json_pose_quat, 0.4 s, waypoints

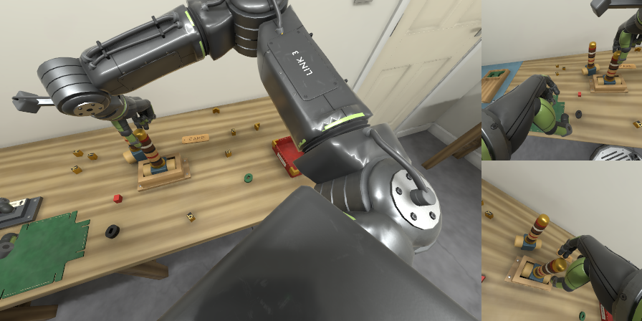R 514 -72 203, 0 0 -100, 84 -55 0, 50, tips 15 15 124, 24 79 126, 7 80 126, -10 40 66, -21 39 60. L 403 175 236, 0 -39 -92, -100 1 -1, 29, tips 16 -16 107, 16 -77 108, 6 -44 74, -10 -40 66, -21 -39 59. Base. Head -41 53. Camera 78 -47 548, 45 -40 -80, -66 -75 0
{"right": {"position": [0.514, -0.072, 0.203], "rotation": [0.000, -0.879, -0.477, 0.002], "gripper": 0.050, "thumb": [0.015, 0.015, 0.124], "index": [0.024, 0.079, 0.126], "middle": [0.007, 0.080, 0.126], "ring": [-0.010, 0.040, 0.066], "little": [-0.021, 0.039, 0.060]}, "left": {"position": [0.403, 0.175, 0.236], "rotation": [0.140, 0.690, -0.695, 0.144], "gripper": 0.029, "thumb": [0.016, -0.016, 0.107], "index": [0.016, -0.077, 0.108], "middle": [0.006, -0.044, 0.074], "ring": [-0.010, -0.040, 0.066], "little": [-0.021, -0.039, 0.059]}, "base": [0.000, 0.000, 0.000], "head": [-0.724, 0.931]}

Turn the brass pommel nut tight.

{"right": {"position": [0.504, -0.077, 0.239], "rotation": [-0.001, -0.875, -0.484, 0.003], "gripper": 0.080, "thumb": [0.015, -0.001, 0.124], "index": [0.024, 0.094, 0.126], "middle": [0.006, 0.094, 0.126]}, "left": {"gripper": 0.030, "thumb": [0.015, -0.016, 0.107], "index": [0.016, -0.078, 0.108], "little": [-0.021, -0.039, 0.060]}}
